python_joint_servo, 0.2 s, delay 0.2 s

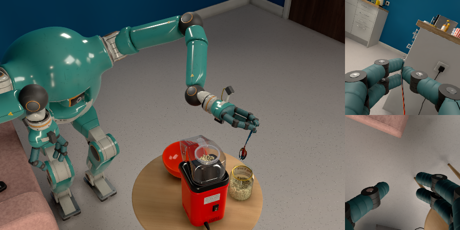R joints 140 77 -70 109 112 -104 -42, 501 -191 221, -5 -1 -100, -33 94 1, 34, tips 0 -26 145, 12 25 147, -12 25 147. L joints -23 134 49 101 -1 -55 -126, 767 357 257, 98 18 -2, 18 -92 35, 0, tips 0 6 144, 12 -6 146, -12 -6 145. Torso joints 143. Camera 1370 -345 1024, -65 44 -62, 57 82 -2
right.servo_j([2.438, 1.348, -1.224, 1.911, 1.961, -1.817, -0.740])
right.gripper.move(0.034)
right.move_thumb(0.000, -0.026, 0.145)
right.move_index(0.012, 0.025, 0.147)
right.move_middle(-0.012, 0.025, 0.147)
left.servo_j([-0.405, 2.342, 0.855, 1.765, -0.025, -0.960, -2.196])
left.gripper.move(0.000)
left.move_thumb(0.000, 0.006, 0.144)
left.move_index(0.012, -0.006, 0.146)
left.move_middle(-0.012, -0.006, 0.145)
torso.move(0.143)

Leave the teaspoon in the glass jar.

right.move_index(0.012, 0.025, 0.146)
right.move_middle(-0.012, 0.026, 0.147)
left.servo_j([-0.478, 2.420, 0.836, 1.692, -0.058, -0.965, -2.129])
left.move_thumb(0.000, -0.014, 0.133)
left.move_index(0.012, 0.013, 0.135)
left.move_middle(-0.012, 0.012, 0.136)
